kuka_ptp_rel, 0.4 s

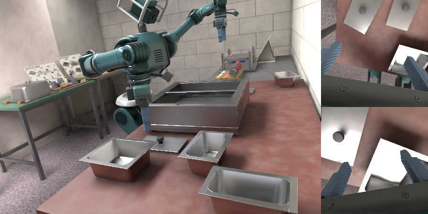R joints 122 90 -114 69 -93 97 -51, 341 -663 130, -1 0 -100, 51 -86 0, 86. L joints 135 47 -112 100 -59 98 -131, 421 232 298, 0 0 -100, 0 -100 0, 110. Torso joints 305. Base. Camera 698 -1274 383, -43 86 -29, 90 40 -14

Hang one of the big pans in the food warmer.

R: PTP_REL {A1 -7.37, A2 -6.17, A3 -2.14, A4 -20.68, A5 6.38, A6 -6.60, A7 10.10}
